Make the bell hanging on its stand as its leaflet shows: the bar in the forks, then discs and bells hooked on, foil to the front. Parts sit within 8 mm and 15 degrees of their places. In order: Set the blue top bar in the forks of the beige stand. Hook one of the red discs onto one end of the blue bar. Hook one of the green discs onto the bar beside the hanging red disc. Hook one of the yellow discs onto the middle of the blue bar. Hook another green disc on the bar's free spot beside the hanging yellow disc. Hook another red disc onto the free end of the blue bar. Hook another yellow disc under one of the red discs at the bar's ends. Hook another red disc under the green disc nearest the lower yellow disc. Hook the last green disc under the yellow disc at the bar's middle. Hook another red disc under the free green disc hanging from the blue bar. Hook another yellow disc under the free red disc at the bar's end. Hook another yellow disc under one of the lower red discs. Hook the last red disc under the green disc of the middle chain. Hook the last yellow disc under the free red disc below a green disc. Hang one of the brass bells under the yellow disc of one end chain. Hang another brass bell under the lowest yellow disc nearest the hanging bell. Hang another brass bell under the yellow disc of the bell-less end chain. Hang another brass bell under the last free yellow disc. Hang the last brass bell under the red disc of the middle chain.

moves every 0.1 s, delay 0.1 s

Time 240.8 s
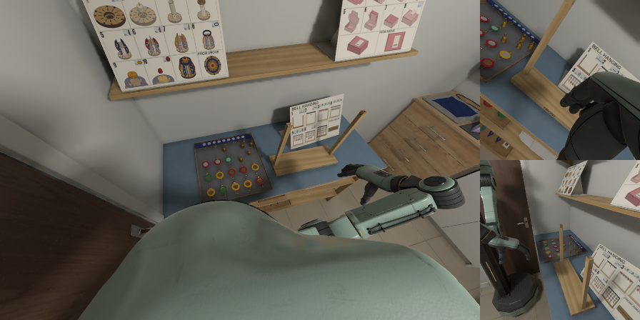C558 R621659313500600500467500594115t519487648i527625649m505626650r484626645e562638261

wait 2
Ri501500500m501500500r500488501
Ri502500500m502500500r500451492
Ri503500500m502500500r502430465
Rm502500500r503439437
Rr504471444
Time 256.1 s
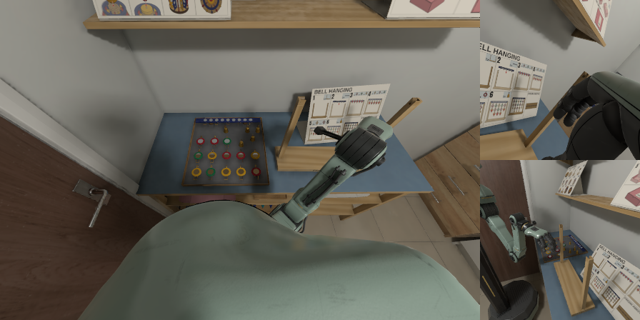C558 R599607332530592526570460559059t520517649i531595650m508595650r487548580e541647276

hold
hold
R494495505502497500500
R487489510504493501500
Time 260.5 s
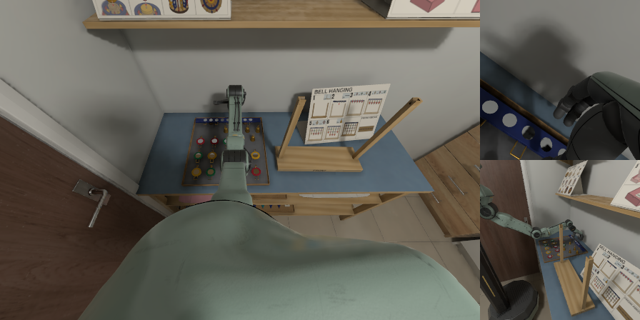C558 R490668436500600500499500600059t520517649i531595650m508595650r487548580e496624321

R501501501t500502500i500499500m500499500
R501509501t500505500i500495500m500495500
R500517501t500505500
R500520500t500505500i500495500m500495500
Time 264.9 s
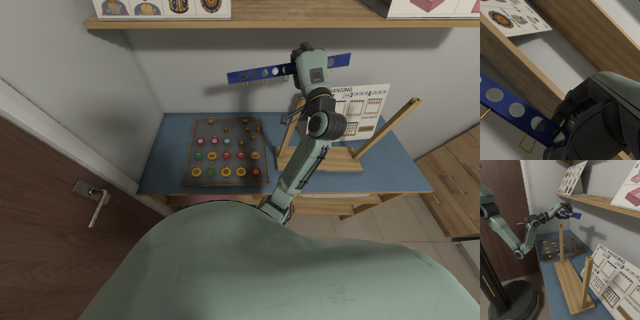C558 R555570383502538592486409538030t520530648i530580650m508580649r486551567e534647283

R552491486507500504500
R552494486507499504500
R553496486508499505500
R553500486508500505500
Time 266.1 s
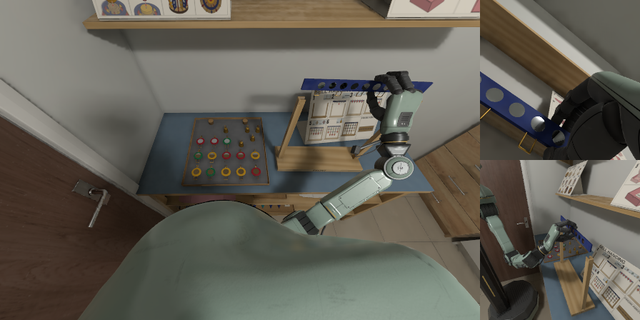C558 R613579364500502600501400502030t520530648i530580650m508580649r486551567e550645269

R502509499502501499500
R500503500501500500500
hold
hold
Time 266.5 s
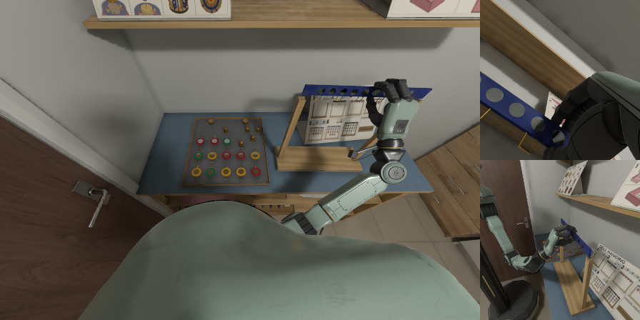C558 R614581364501500600500400500030t520530648i530580650m508580649r486551567e550645268

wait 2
R500502500500499499500
R500506500501498499500
R501509500
R500511501500499500500
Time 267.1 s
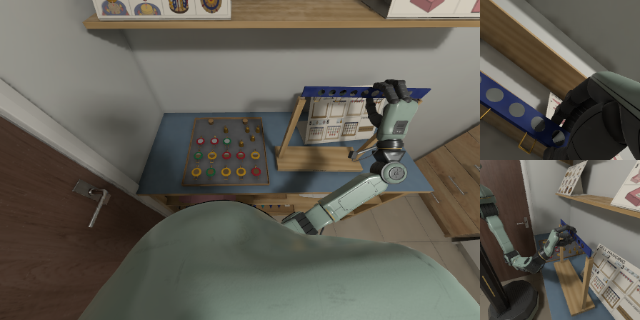C558 R614583364499499600499400499030t520530648i530580650m508580649r486551567e550645268

R500510501
R500509500
R500508500
R499505500
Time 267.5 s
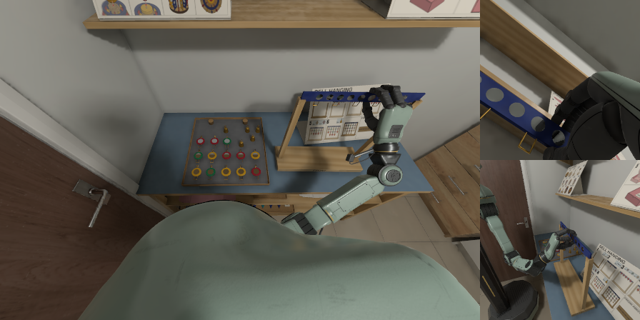C558 R614587364499499600499400499030t520530648i530580650m508579649r486551567e549646268

R499502500
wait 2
Rt501513497i500494498m500494498
Rt500499500i500499500m500499500
Ri500501500m500501500
R500500500
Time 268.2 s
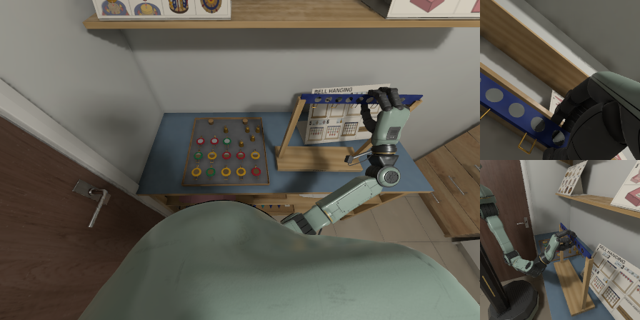C558 R614588364498499600499400499034t520528649i530581650m508581650r486551567e549646268

Rt500501500i500501500m500501500
Rt500499500i500501500m500501500
Rt500496500i500506500m500506500r500500501
Rt500491500i500510500m500510500r500498506
Rt500489500i500511500m500512500r501497508
Ri500509500m500509500r501497508
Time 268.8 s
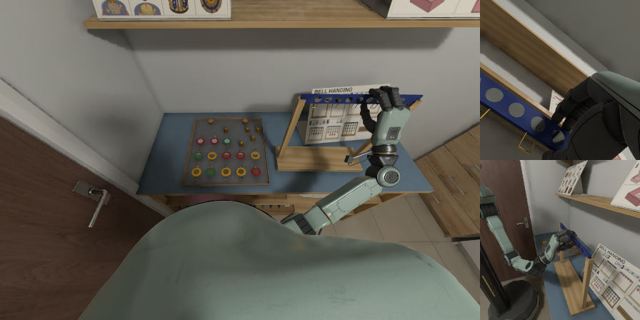C558 R614588364498499600499400499048t520522649i530589650m508589650r486550571e549646268

Rt500496500r500499506
Rr500500504
Rr500500503
Rr500500502
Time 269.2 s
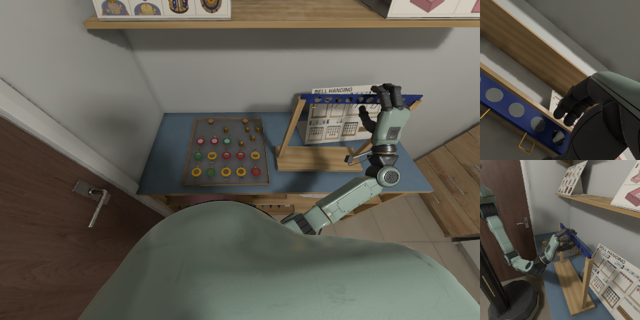C558 R614588364498499600499400499060t520516649i530595650m508595650r487548579e549646268

hold
R500500499
R500500495
R500500489
R499499482
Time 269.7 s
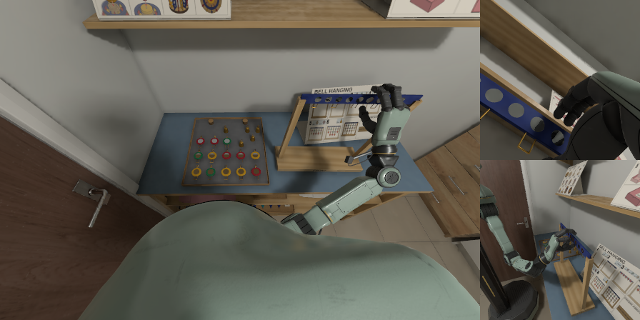C558 R614588363498499600499400499060t520516649i530595650m508595650r486548580e548646266

R499499475
R499500473
R499500476
R500500484
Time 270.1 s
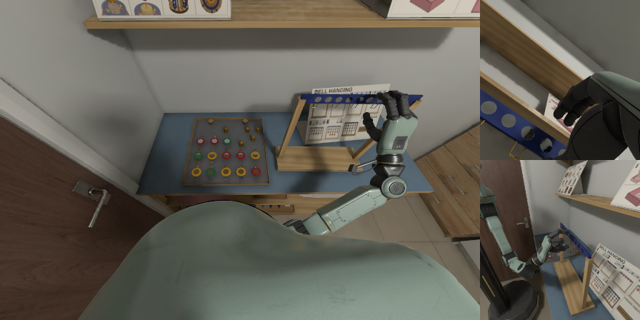C558 R614588351499500600499400500060t520516649i530595650m508595650r486548580e547649261

R500500494
R500500499
hold
hold
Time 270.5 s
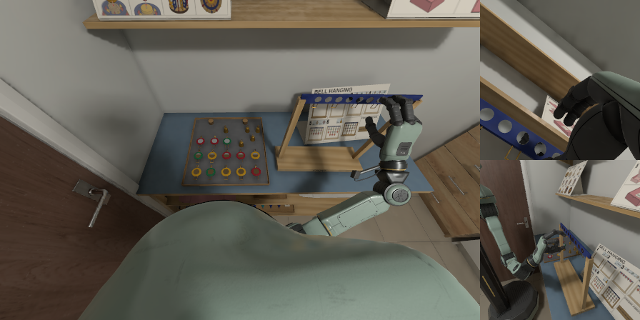C558 R614588349499499600499400499060t520516649i530595650m508595650r486548580e546649260

Ri500502500m500499500
Rt500493501i498509501m499489496
Rt500483501i494516501m499469477
Rt500475499i493523499m500461455
Rt500479498i493520498m501471449
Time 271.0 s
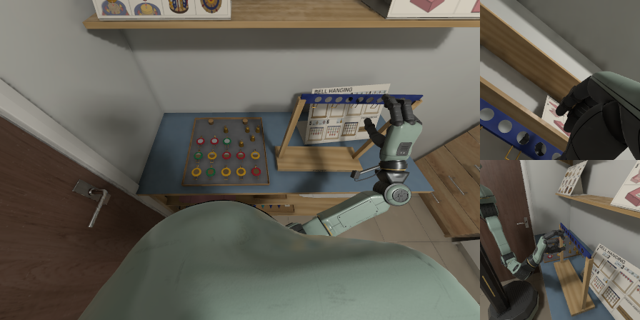C558 R614588349498499600499400499072t519496649i524616650m507558616r486548580e546649260

Rt500486498i494513498m501488464
hold
Rm500499495
hold
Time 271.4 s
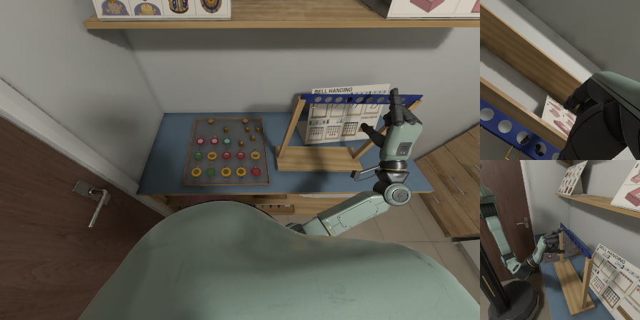C558 R614588349498499600499400499082t519487647i519624649m508553591r486548580e546649260

R495502499498499499500t500503501i500497501
R487507498496497499500t500507501i500494501
R478513497494496498500t500510501i500491501
R468517495491494497500t500511500i500490500
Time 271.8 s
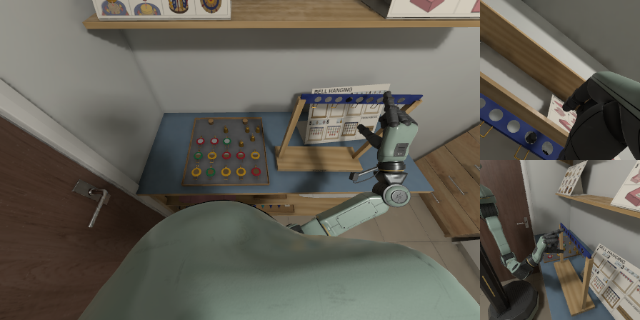C558 R608592348495505600497400505072t520494649i520617650m508552590r486548580e544651259

R462520494489493496500t500510500i500490500
R458522494488492496500t500510500i500490500
R456523495487491496500t500511500i500490500
R456523496487491496500t500506500i500496500
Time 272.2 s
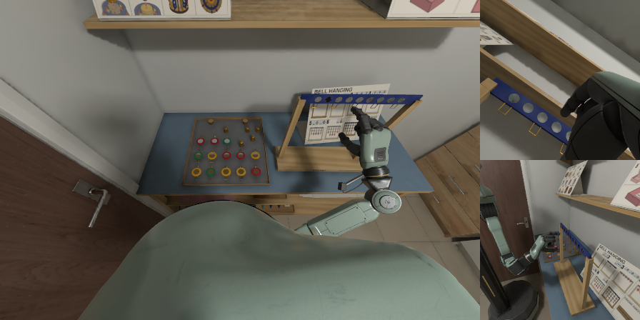C558 R590602346485523596490403522053t520506649i520604650m508552590r486548580e535656255

R456524497486491496500t500505500i500496500
R456524498486490496500t500502500m500500499
R456524500486490496500t500510500i500489500m500500497r500500498
R457524502486491496500t500501500i500499500m500501500r500501500
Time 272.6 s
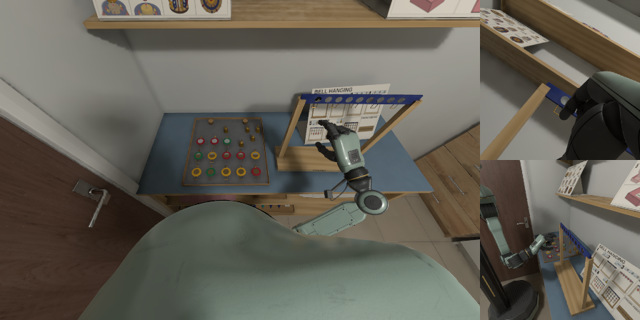C558 R570614345475544587480410540044t520512649i520599650m508552589r486548579e528659253

R456525504485491497500m500500501r500500501
R456524505485490497500t500497500r500500501
R456524507485490496500
R457524509485490496500i500501500
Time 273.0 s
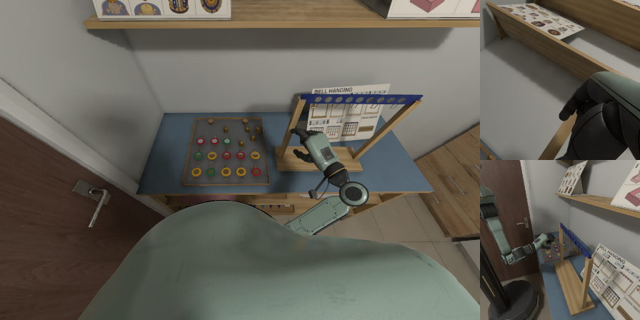C558 R551625346468563571469422555045t520512649i520599650m508552590r486548580e522660254

R456525510485491496500
R456524511485491496500
R456524512485491496500
R457524513485492495500
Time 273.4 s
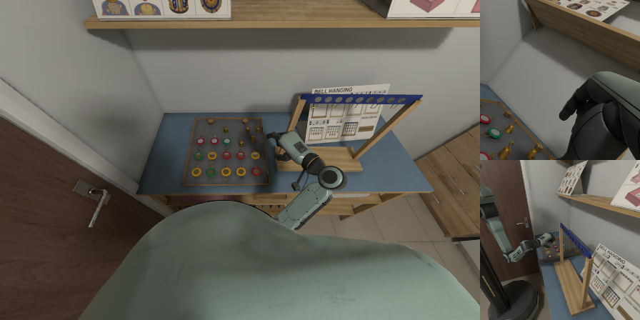C558 R531637350464579550457439566045t520512649i520600650m508552590r486548580e517661257

R457524515485492495500
R457524517484492496500
R457525519484492496500
R458525521485492495500
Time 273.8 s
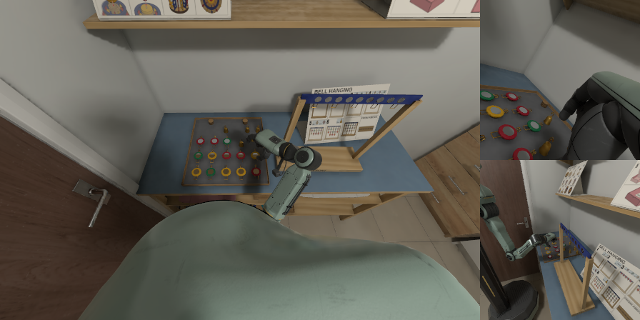C558 R512649356466591524445460573045t520512649i520600650m508552590r486548580e514660265

R460524522485492495500
R462525522484492496500
R464524522485492496500
R465523521486493497500
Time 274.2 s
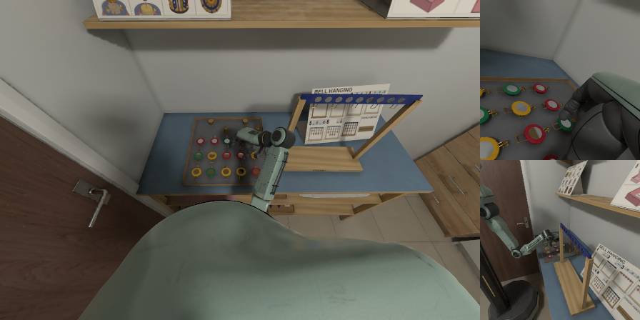C558 R496661364471596497434482573045t520512649i520600650m508552590r486548580e511656277

R469520519487494497500
R475516515488494497500
R482513512491495498500
R487511508494497499500
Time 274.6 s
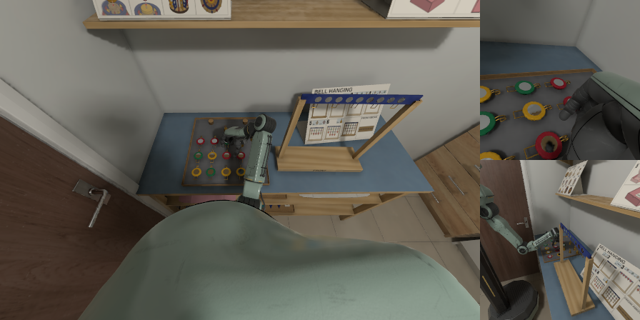C558 R485669370476594477427498568045t520512649i520600650m508552590r486548580e508651289

R493508504497498500500
R497503502
hold
hold
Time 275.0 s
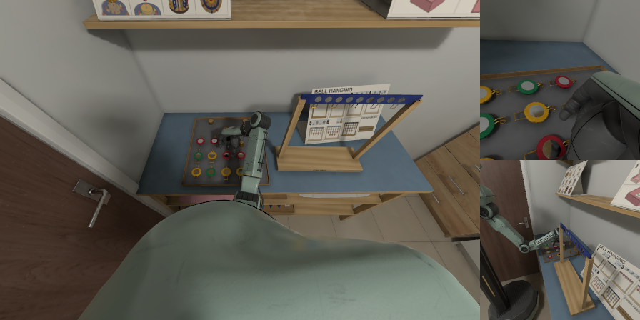C558 R483671371477594474426500567045t520512649i520600650m508552590r486548580e507650291

hold
R500510500t500504500i500497500
R501520499500501500500t500506500i500496500
R500522499i500496500
R500519500t500504500i500495500
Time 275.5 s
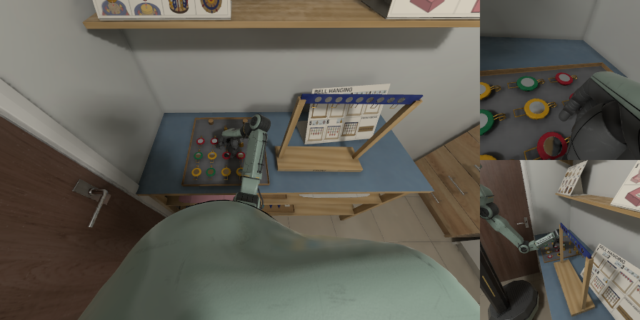C558 R483676370476594474426500567040t520516649i520597650m508552590r486548580e507652288

R500513500t500504500i500495500
R500508500t500504500i500495500
Rt500504500i500495500
R500501500t500504500i500495500
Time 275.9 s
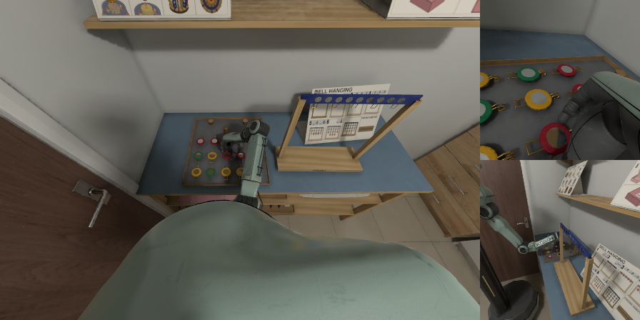C558 R483681371476594474426500567032t520521649i520591650m508552590r486548580e507652287

Ri500494500
Rt500504500i500494500
Rt499500500i500498500
Rt499505499i500495499m500500499r500500499
R500499500t500510498i501491498m500500496r500500497
R500489499501500500500t500513498i501489498r500500496
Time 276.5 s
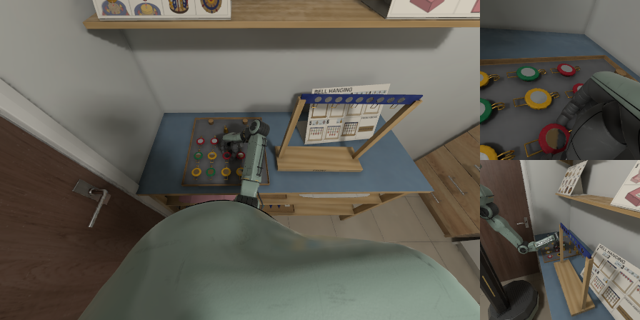C558 R483681371476594474426500567029t520521649i520587650m508552589r486548579e507652287

R502478498502500500500m500500496
R511472492508500500500t501512498i501488498m500500496r500500497
R521471485514500500500m500500496r500500497
R530471481518500500500m500500496r500500497
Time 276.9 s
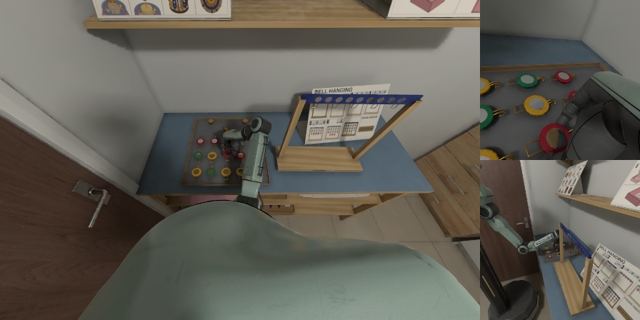C558 R486672368477596483426494567027t520523648i520586650m508552584r486548575e508654283

R536471479519500500500m500500496r500501497
R540471480518500500500m500500496r500501497
R543471481518499501500
R544471482518499501500m500501497r500501497
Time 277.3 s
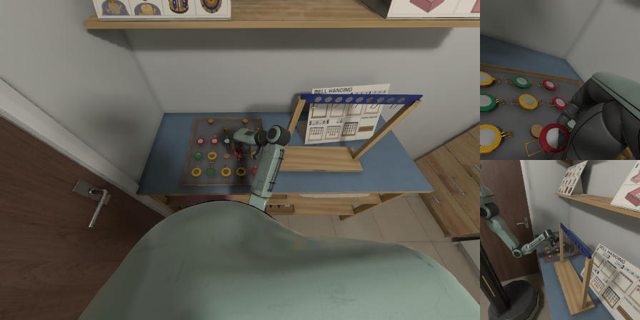C558 R503658361477597511427475563027t520523648i519586650m508552579r486549571e513658272

R544470482518499501500
R543470483518499500500
R542470483518500500500m500501499r500501498
R543470484518500500500
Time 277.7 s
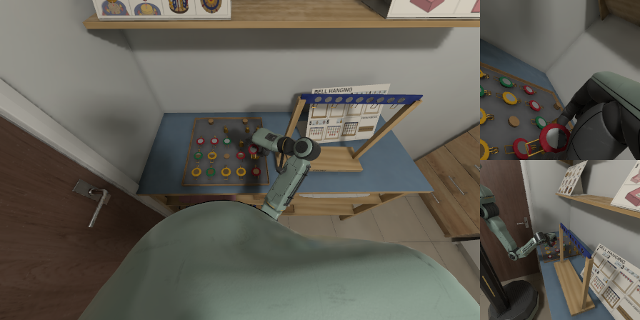C558 R521645355475589538426457553027t520523648i519586650m508553576r486550569e520658266

R543470484519500499500
R544471485519500499500
R544472486518501499500
R545473488518501500500
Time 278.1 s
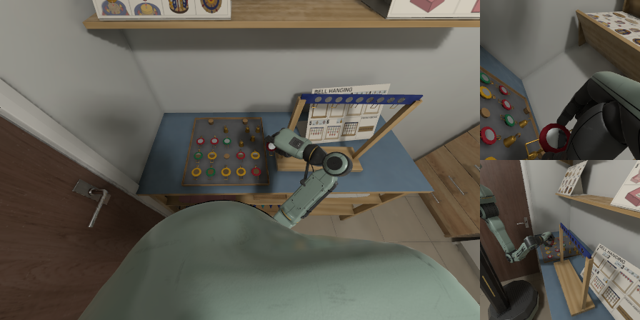C558 R540631349476575562426445539028t520523648i519586650m508554576r486551567e529657263

R546473491519501500500
R545473496519501501500
R542474501519501501500
R536475509519501501500
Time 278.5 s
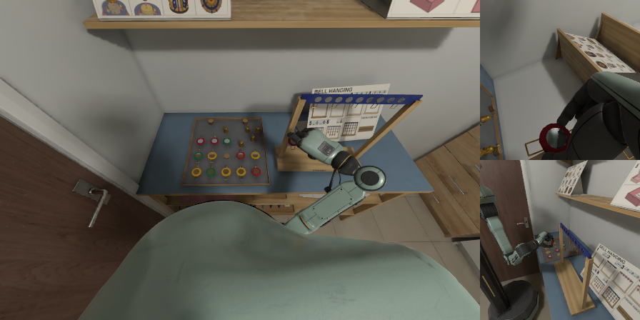C558 R560618346476554581427435522028t520523648i519586650m508554576r486551567e539653262

R527476516518501500500
R516479521515501500500
R506482523513501500500
R500488520509501499500
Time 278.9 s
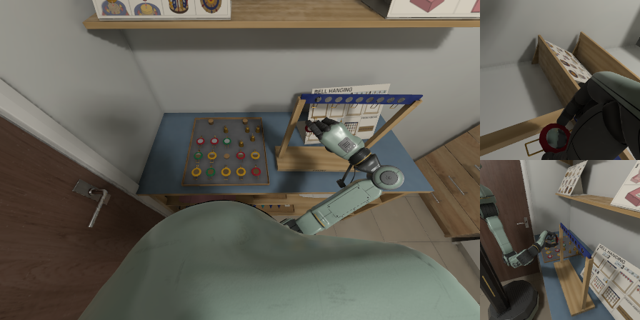C558 R570607354476532592428431506028t520523648i519586650m508554576r486551567e544649266

R498493515505500499500
R498496508503500500500
hold
hold
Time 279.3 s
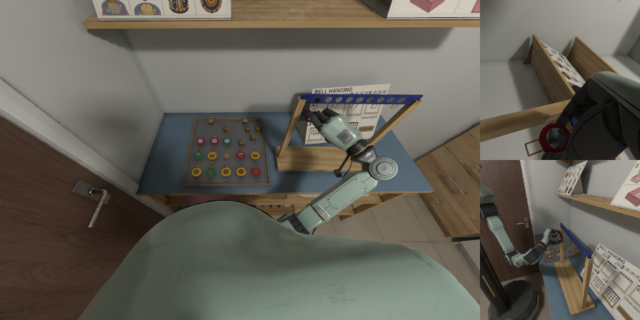C558 R569604359477525594427431501028t520523648i519586650m508554576r486551567e544648268

hold
hold
R500501504
R501501508500499500500
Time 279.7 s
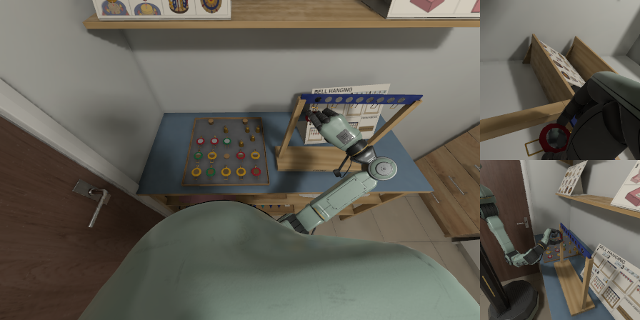C558 R570604360477525594428431501028t520523648i519586650m508554576r486551567e544648268

R500501510
R500500509
R500500505
R500501502
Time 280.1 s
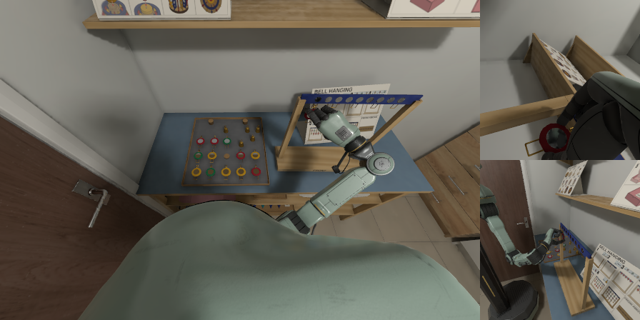C558 R570605364476525594427431500028t520523648i519586650m508554576r486551567e545647270

R500504501
R500506500
R500506500
R500505500
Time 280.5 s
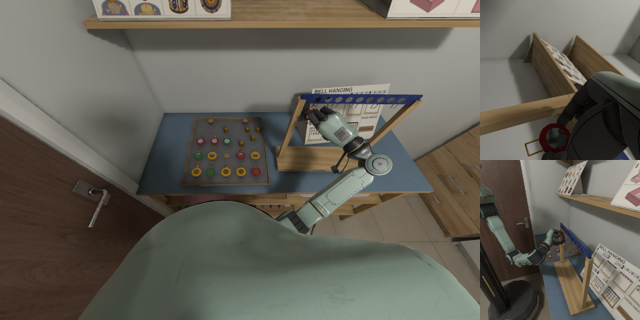C558 R570607364476525594428431500028t520523648i519586650m508554576r486551567e544648270

hold
hold
Rt501508499i501491498
Rt500503500i500497500
Rt500499500i500501500
